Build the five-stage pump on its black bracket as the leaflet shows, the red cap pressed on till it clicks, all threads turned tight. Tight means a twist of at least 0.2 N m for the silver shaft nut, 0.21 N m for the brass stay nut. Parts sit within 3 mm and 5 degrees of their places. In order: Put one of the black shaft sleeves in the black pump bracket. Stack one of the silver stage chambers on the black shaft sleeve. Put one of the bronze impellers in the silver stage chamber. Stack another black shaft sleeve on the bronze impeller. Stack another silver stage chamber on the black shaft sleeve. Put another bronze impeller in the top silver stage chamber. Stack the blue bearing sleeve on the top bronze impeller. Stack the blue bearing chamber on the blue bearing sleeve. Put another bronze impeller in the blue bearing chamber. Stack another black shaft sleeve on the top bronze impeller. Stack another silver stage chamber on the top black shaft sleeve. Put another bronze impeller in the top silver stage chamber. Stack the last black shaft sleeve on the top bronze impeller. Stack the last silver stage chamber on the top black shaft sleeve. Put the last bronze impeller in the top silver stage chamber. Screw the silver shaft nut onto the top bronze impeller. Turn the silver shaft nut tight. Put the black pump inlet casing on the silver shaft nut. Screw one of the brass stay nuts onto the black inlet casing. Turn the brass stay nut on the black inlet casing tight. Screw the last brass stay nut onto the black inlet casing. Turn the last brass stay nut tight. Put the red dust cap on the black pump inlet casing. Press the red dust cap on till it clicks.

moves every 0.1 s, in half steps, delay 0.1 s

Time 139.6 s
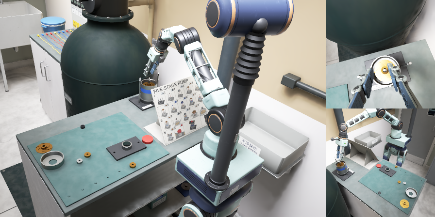C533 R492685632473591531576500566038e530596527

R432496424498494498500e466472449
R434508428498492498500
R430514430498492498500
R428522430498492500500
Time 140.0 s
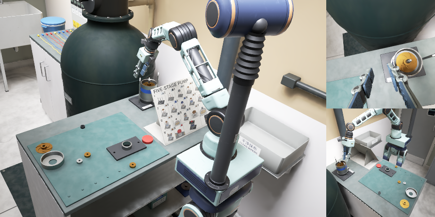C533 R477684616472592529572499569038e524591516

R428528430498492500504
R429530434498492498500
R427532436498490498500
R429534438498492500500
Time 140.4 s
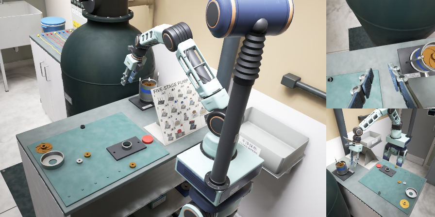C533 R461690601472592527568499574042e517591510

R429536436500492500500e462514471
R429536436500492498500
R429538438498492498500
R431538440498492500500
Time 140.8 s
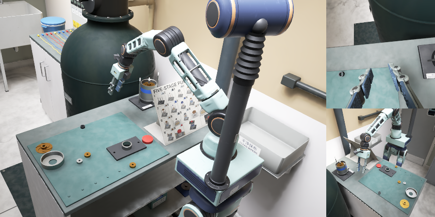C533 R445698586471593524563499578042e509595504

R429540438498492500500
R427538436500492500500
R429538438500492500500
R429538438498494500500
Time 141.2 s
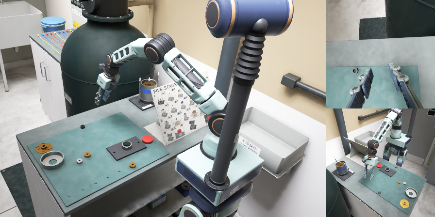C533 R432706574470593522559499581042e503599500

R431540440498494500500
R436546444500494500500
R444552449500494500500e462550475
R463552467e471544484
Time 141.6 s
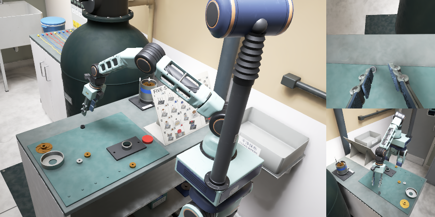C533 R415717559470593520554500584042e493611493

R483546487e486530499
R498524500
R502508500
hold
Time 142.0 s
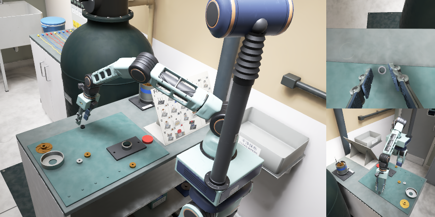C533 R411725556470593519553500585042e491616493

hold
R500522502
R500544502
R500546500
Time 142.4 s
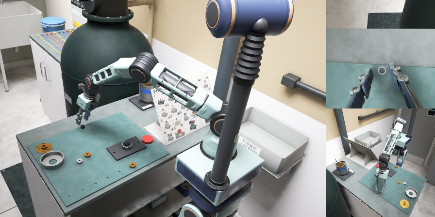C533 R411728556470593519553500585042e490619494

R500530500
R500514500
R500504500
hold
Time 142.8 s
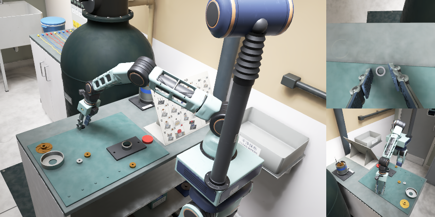C533 R411734557470593519553500585042e489621495

R500500498500500500470
hold
hold
hold
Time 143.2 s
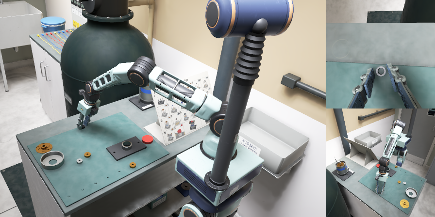C533 R411734556470593519553500585024e489621495

hold
hold
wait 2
R500476500
R504452502
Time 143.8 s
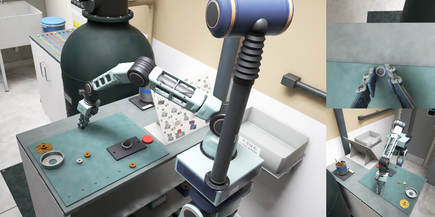C533 R411733556470593519553500585023e490620495

R517430515500504500500
R533426533500508500500
R550432548500510498500
R563446560500512498500
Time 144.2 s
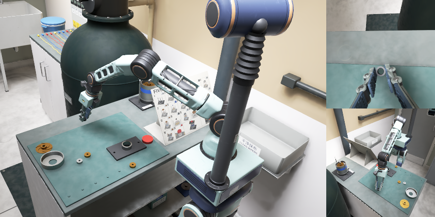C533 R416718561470593521557500582023e495609495

R569454566500514500500
R569458566498514500500
R569458566500514500500
R569458566500514498500e525478514
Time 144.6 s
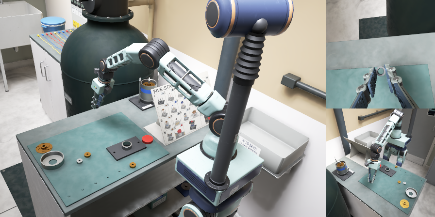C533 R431708576472593523565500576023e502601500

R571456566500516498500
R567458564500516500500
R569460566500516500500
R570460568500516500500
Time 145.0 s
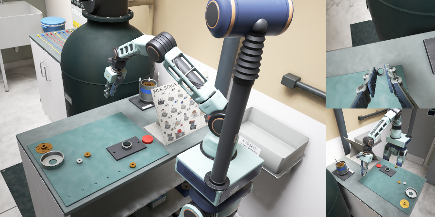C533 R447699590475593526573500568023e508597505

R569462566500516498500
R569462566500516498500
R571464566500516500500
R572464568502514500500
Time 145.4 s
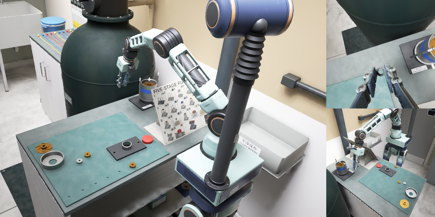C533 R462690605480594529581500559023e514595511

R574466571502516500500e521504532
R572472568500516500500e519512534
R570480568500514500500e523516538
R572484570500514500500e527520542
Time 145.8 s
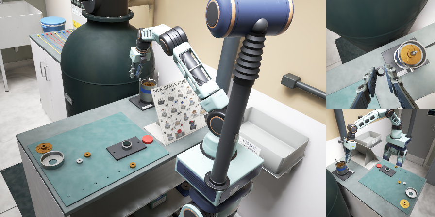C533 R478683620483593531587500549023e519597519

R574494573502514500500e526526546
R570508568502512500500e526530546
R546524546502508500500
R522532522
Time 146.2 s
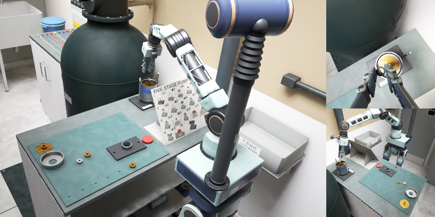C533 R494683635486593533592500540023e524603528

R507522507
R502506502500500500500
hold
hold
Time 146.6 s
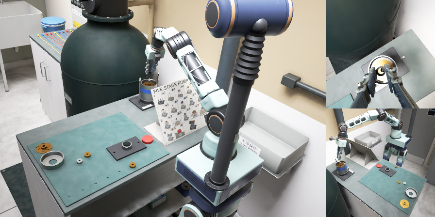C533 R496687637486593533592500540023e524605530

R500520500
R500538500
R500544500
R500538500
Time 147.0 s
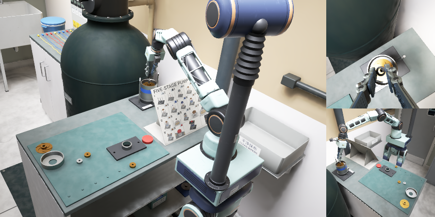C533 R496692637486593533592500540023e524607530

R498528500
R498522500
R500522500
R500526500
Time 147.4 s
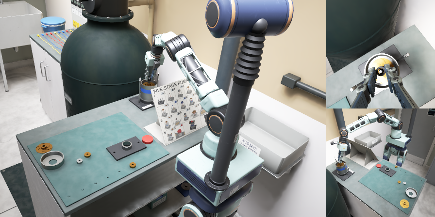C533 R495698637486593533592500540023e523609531

R500522500
R500514500
R500506498
hold
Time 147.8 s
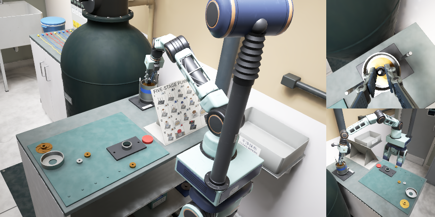C533 R495703637486593533592500540023e523610532

hold
hold
R500500500500500500513
hold
hold
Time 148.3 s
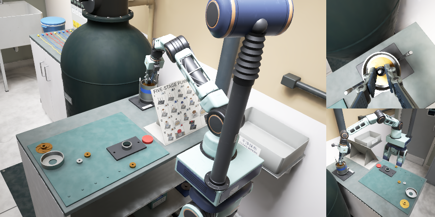C533 R496703637486593533592500540025e523610532

hold
hold
hold
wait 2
R500476500
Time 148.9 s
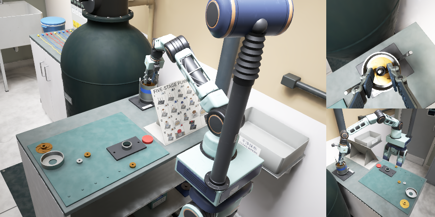C533 R496703637486593533592500540036e523610532

R498450500
R491426489500498500500
R482420470
R467438445500494500500e484448448
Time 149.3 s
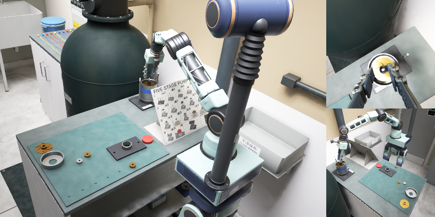C533 R494688634485593533591500540036e524603527

R448466421500490500500
R441492411500490500500
R441502411500490500500
R441508411500490500500
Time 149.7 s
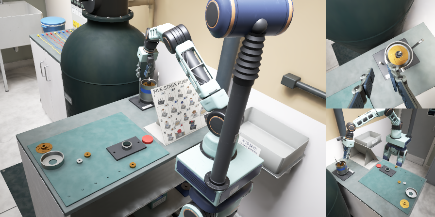C533 R482684616482593533588500547036e519591513

R439512411500490500500
R439516413500490500500
R437518412500490500540
R437520412500488500540e478490448
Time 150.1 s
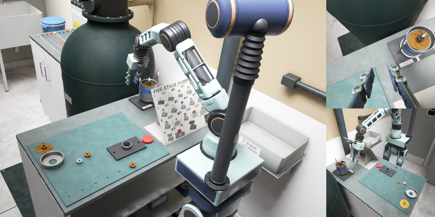C533 R468688596480592532584500554036e516586501

R437520412500488500540e478492450
R439522413500490500540
R439522413500490500540
R439520415500488500540
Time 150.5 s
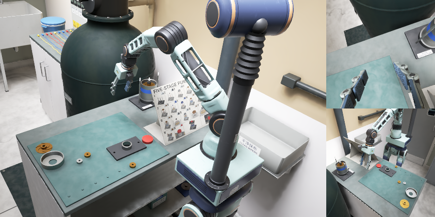C533 R455692576477592531579500561084e512584490

R439520417500488500530
R439522415500490502500
R439522413500490502500
R441522413500488500500
